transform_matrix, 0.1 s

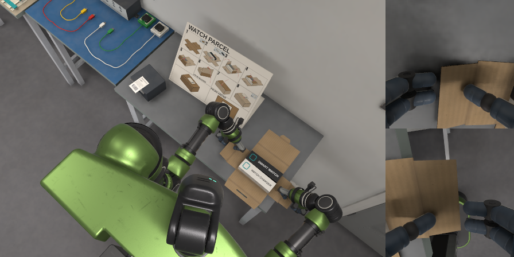R 446 -171 -2, 1 11 -99, 0 -99 -11, 32, tips 0 -25 129, 12 24 130, -12 24 131. L 480 161 2, 0 -10 -99, 0 -99 10, 31, tips 0 25 129, 12 -24 131, -12 -23 130. Base. Camera -2 -26 1349, 30 25 -92, 65 -76 1
right matrix: 1.000 -0.001 0.005 0.446 -0.001 -0.994 0.107 -0.171 0.005 -0.107 -0.994 -0.002; gripper: 0.032; thumb: 0.000 -0.025 0.129; index: 0.012 0.024 0.130; middle: -0.012 0.024 0.131
left matrix: 1.000 0.004 -0.001 0.480 0.004 -0.994 -0.105 0.161 -0.001 0.105 -0.994 0.002; gripper: 0.031; thumb: 0.000 0.025 0.129; index: 0.012 -0.024 0.131; middle: -0.012 -0.023 0.130
base: 0.000 0.000 0.000

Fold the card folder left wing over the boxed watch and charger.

right matrix: 1.000 -0.001 0.004 0.445 -0.001 -0.995 0.105 -0.171 0.004 -0.105 -0.994 -0.003; thumb: 0.000 -0.025 0.130; index: 0.012 0.023 0.130; middle: -0.012 0.024 0.130
left matrix: 1.000 0.004 -0.001 0.480 0.004 -0.995 -0.104 0.161 -0.002 0.104 -0.995 0.002; gripper: 0.032; thumb: 0.000 0.025 0.130; index: 0.012 -0.023 0.131
